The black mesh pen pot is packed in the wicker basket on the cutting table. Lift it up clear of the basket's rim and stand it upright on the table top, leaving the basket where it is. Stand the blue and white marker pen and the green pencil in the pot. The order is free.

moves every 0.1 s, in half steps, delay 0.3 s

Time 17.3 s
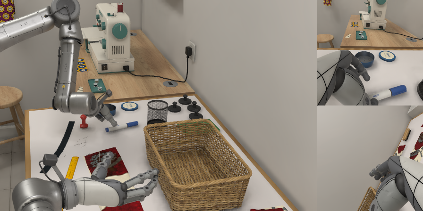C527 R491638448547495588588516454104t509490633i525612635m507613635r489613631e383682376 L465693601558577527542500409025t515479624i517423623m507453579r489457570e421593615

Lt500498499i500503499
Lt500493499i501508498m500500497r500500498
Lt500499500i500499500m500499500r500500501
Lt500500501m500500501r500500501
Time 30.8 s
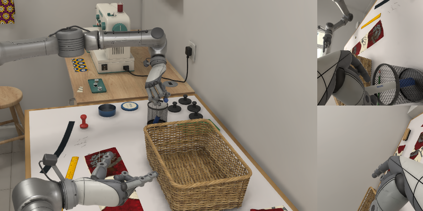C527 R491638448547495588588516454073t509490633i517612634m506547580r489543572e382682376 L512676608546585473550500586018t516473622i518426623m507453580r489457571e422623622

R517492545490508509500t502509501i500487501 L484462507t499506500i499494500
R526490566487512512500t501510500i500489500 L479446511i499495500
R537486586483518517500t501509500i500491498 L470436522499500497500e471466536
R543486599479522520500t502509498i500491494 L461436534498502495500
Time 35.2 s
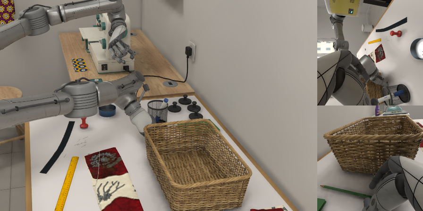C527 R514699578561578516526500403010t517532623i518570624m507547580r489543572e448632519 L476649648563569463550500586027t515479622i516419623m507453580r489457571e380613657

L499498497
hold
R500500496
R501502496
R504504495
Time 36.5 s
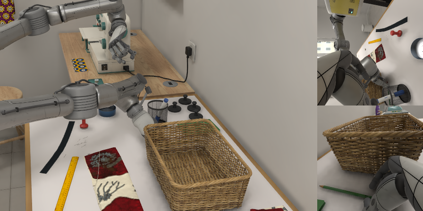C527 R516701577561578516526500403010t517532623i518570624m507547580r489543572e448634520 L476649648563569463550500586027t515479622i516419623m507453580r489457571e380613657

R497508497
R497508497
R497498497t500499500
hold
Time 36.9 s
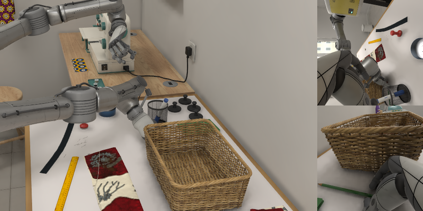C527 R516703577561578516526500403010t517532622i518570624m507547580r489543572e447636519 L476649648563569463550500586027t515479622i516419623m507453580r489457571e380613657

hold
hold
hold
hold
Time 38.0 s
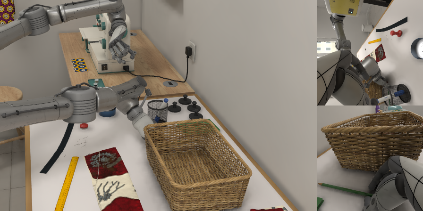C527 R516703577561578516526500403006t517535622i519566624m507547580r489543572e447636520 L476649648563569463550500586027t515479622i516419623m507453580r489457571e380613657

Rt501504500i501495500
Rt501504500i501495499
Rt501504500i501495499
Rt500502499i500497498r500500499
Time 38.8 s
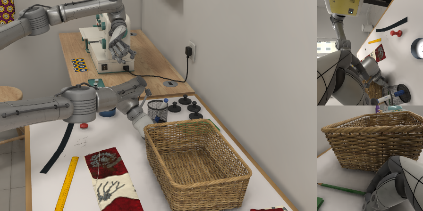C527 R516703577561578516526500403000t518542623i520558624m507547580r489543572e447636520 L476649648563569463550500586027t515479622i516419623m507453580r489457571e380613657

Rm500500497r500500497
Rm500500497r500500497
Rm500500497r500501497
R498494495
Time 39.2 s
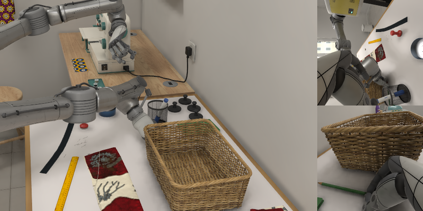C527 R516703577561578516526500403000t518542622i519558624m507547576r489543567e447636520 L476649648563569463550500586027t515479622i516419623m507453580r489457571e380613657

R498490495m500500497r500501498
R500478496
R499466497
R496452499496496500500m500501499r500501499
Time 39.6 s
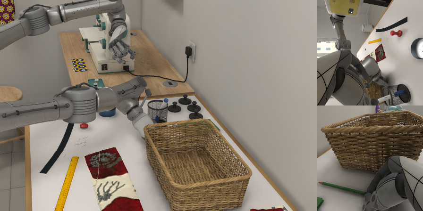C527 R516703577561578516526500403000t518542622i519558624m507547572r489544564e447636519 L476649648563569463550500586027t515479622i516419623m507453580r489457571e380613657

R496442499491492501500
R495440502484486502500
R497438503480482503500
R495440507473478502500
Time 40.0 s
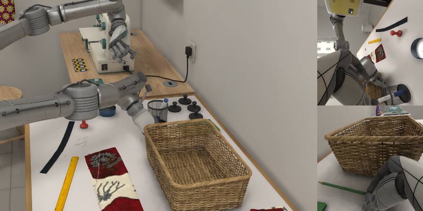C527 R516697577561578516526499404000t518542622i519558624m507547570r489545562e449632518 L476649648563569463551500586027t515479622i516419623m507453580r489457571e380613657

R497442507471476504500
R497442507469474503500i501496498
R495442507471474504500m500500499
R495442507471474504500
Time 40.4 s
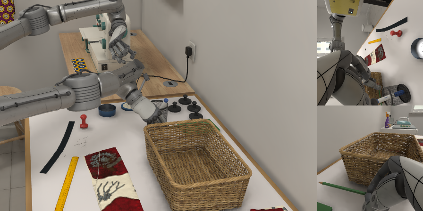C527 R515686578557581512538486409000t518542622i519558624m507548570r489546562e450624518 L476649648563569463550500586027t515479622i516419623m507453580r489457571e380613657

R495442507471474503500t501507497i501495497r500501499
R495444507469474503500t500505498i500496499
R495444507469474503500t500506497i500495498
R497444507471474504500t501507497i501494497m500501500
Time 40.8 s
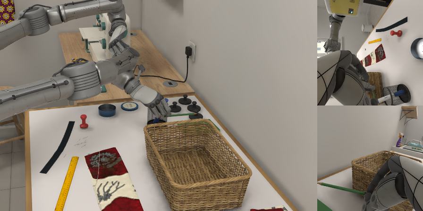C527 R515674580554584504554469422000t518542622i520558624m507548569r489546562e450616518 L476649648563569463550500586027t515479622i516419623m507453580r489457571e380613657

R496442509471474504500t500506497i501495497
R494444509471474504500t500505498i501496498m500501499
R493442508469474503500t500506498
R495442507469474503500t500505498m500499500
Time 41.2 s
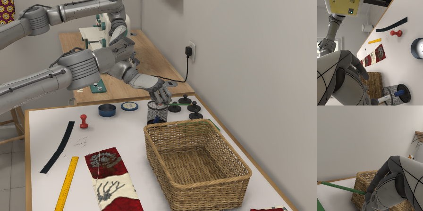C527 R514663581552586495568456442000t518542622i519558624m507548569r489547561e449607517 L476649648563569463551500586027t515479622i516419623m507453580r489457571e380613657

R495444507470474505500t500505498m500499501
R495446507470474505500t500505498
R494444509471474504500t500505498m500500501r500499501e496474494
R494450509471474504500
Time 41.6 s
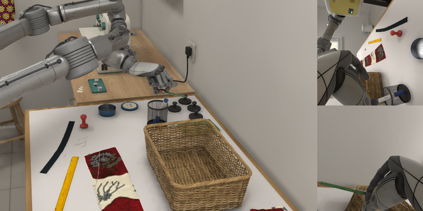C527 R513652583551585486578447467000t518542622i520558624m507549568r489547561e447599517 L476649648563569463551500586027t515479622i516419623m507453580r489457571e380613657

R493458512471474504500
R490470515471474503500t501507497i501495498r500500499
R489478517471474503500t500505498i500497499
R490486520471474504500t500505498
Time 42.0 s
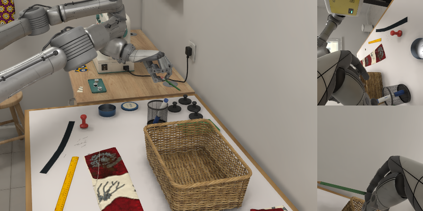C527 R513641585552582477583445493000t518542622i520558624m507548569r489546562e447591515 L476649648563569463550500586027t515479622i516419623m507453580r489457571e380613657

R489490522471472504500t500505498r500500501
R489492523471472503500i501496498
R487494521471474503500
R487494521471474504500
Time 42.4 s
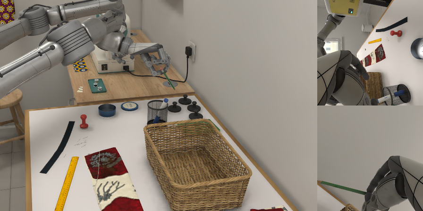C527 R511637588554578470584448517000t518542622i519558624m507548569r489546561e445588515 L476649648563569463550500586027t515479622i516419623m507453580r489457571e380613657

R487494523471474504500
R487494523471474504500
R487494521471474504500
R487494521471474504500t500505498
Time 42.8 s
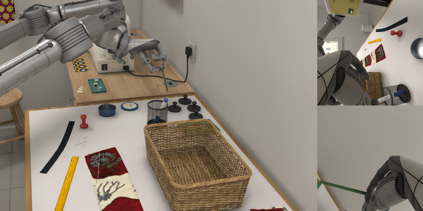C527 R509635594559572464579459546000t518542622i520558624m507548569r489546562e443587516 L476649648563569463550500586027t515479622i516419623m507453580r489457571e380613657

R487492521471474504500t500506497
R487492521471472503500t501507497i501494497m500500499r500500499
R487494521470472505500t501508497i501493497r500501499
R488494519473476504500t501509496i501492496
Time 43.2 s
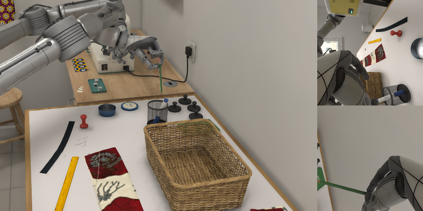C527 R508634598564566460571471565000t518542622i520558624m507548569r489546562e442586518 L476649648563569463550500586027t515479622i516419623m507453580r489457571e380613657

R489496517475480503500t501510495i502491495
R492494510482484502500t501510496i502492496m500501499r500500499
R494496504488488502500t501510496
R498496499t501507497i500495498
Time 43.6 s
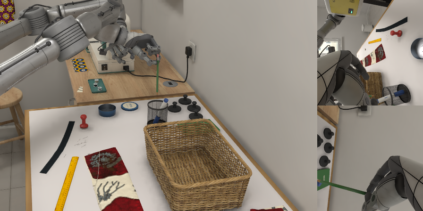C527 R505633604570559459556491583000t518542622i519558624m507548568r489547561e441587519 L476649648563569463550500586027t515479622i516419623m507453580r489457571e380613657

Rt500504498i499498499
Rm500499501r500500501
hold
R497498497m500500502
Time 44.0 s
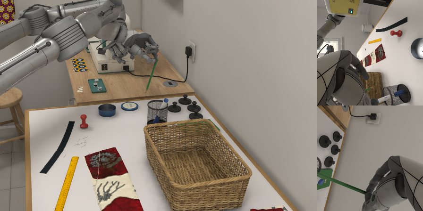C527 R505632606573555460549500587000t518543622i520557624m507549567r489547560e440587520 L476649648563569463550500586027t515479622i516419623m507453580r489457571e380613657

R500500494499500497500
R506504491497500492500
R508520490494500489500
R508538490494500489500
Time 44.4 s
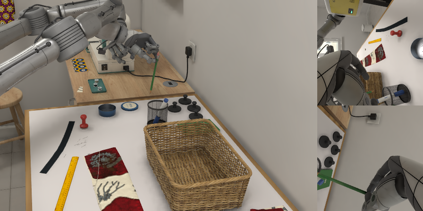C527 R505632606573555460549500587000t518542622i519558624m507548568r489547561e440587520 L476649648563569463550500586027t515479622i516419623m507453580r489457571e380613657

R505558493495500491500
R501572496
R497578497
R494578498
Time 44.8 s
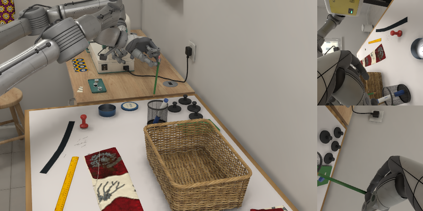C527 R507636605576549458549500587000t518542622i519558624m507549569r489547561e440589521 L476649648563569463550500586027t515479622i516419623m507453580r489457571e380613657

R494576498
R496570499e504558512
R497558497e510560506
R498544495e514558501
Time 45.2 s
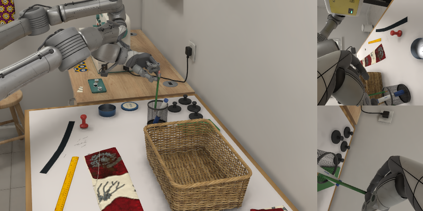C527 R507652605577547457549500587000t518542622i519558624m507549569r489547561e441597523 L476649648563569463550500586027t515479622i516419623m507453580r489457571e380613657

R499528497e507544503
R497516497t500504498r500499501e503530503
R497506497t500502499i500499499e500520504
Rt500499500i500501500r500501500
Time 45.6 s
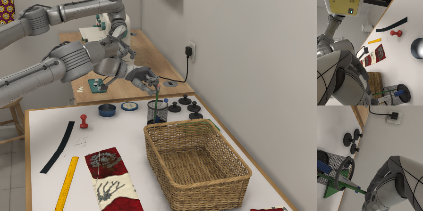C527 R507664605577547457549500587000t518542622i519558624m507549569r489547561e443606524 L476649648563569463550500586027t515479622i516419623m507453580r489457571e380613657

Rr500501499
Rt500499500i500501500
Rt500499500i500501500
Rt500497500i500503500m500500501r500499501
